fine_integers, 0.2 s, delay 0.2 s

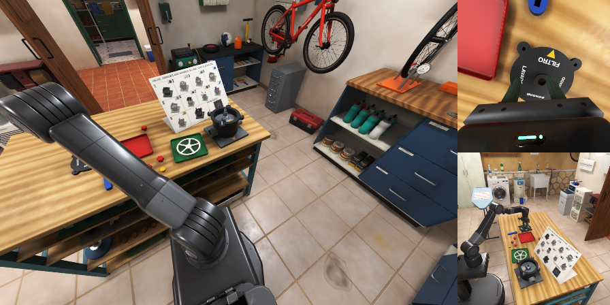R 601 414 44, 0 0 -100, -58 82 0, 53. Base. Camera -94 -26 586, 62 -24 -74, -36 -93 0
60110,41438,4355,-9514,29940,1,5278,0,0,0

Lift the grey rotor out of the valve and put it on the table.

59357,32015,7686,-8691,30194,14,2852,5,14,-4
